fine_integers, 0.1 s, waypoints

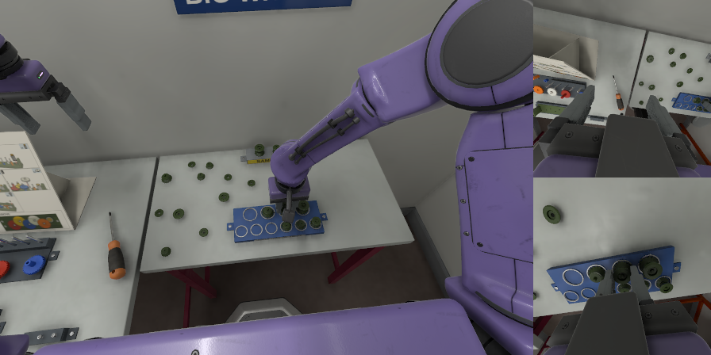R 406 -89 45, 0 0 -100, 1 -100 0, 30. L 521 386 291, 0 0 -100, 0 -100 0, 94. Base. Head -6 57. Camera 120 -7 636, 55 -6 -83, -10 -99 0
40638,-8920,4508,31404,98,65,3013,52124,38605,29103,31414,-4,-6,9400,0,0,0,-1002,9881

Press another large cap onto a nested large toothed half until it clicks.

40616,-9004,4638,31415,-1,1,3813,52201,38513,28984,31416,-1,1,9400,45,0,-7,-1014,9879
